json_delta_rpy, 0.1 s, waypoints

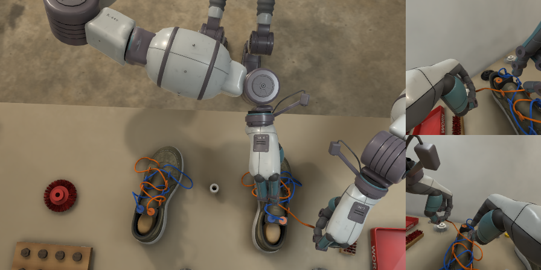R 858 145 159, 54 33 -77, 84 -14 53, 3, tips 21 41 153, 24 75 155, 9 54 93. L 924 262 128, 20 -18 -96, -97 13 -22, 0, tips 24 -49 134, 28 -65 136, 9 -56 79. Base. Camera 980 5 1023, -27 -6 -96, -16 99 -1

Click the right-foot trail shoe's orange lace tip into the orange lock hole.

{"right": {"position": {"x": 2.0, "y": -7.2, "z": 13.4}, "rotation": {"roll": 0.4, "pitch": 4.1, "yaw": 2.0}, "grip": 0.04, "thumb": {"thumb_x": 0.0, "thumb_y": -0.1, "thumb_z": 0.2}, "index": {"index_x": -0.1, "index_y": 0.1, "index_z": 0.0}, "middle": {"middle_x": 0.0, "middle_y": 0.0, "middle_z": 0.1}}, "left": {"position": {"x": 13.0, "y": 10.0, "z": 18.8}, "rotation": {"roll": 6.2, "pitch": -0.5, "yaw": -1.0}, "thumb": {"thumb_x": 1.9, "thumb_y": -6.0, "thumb_z": -3.9}, "index": {"index_x": 0.7, "index_y": 4.7, "index_z": -2.7}, "middle": {"middle_x": 0.0, "middle_y": 0.0, "middle_z": 0.8}}, "base": {"forward": -0.4, "left": 0.1, "turn_left": 0.0}}
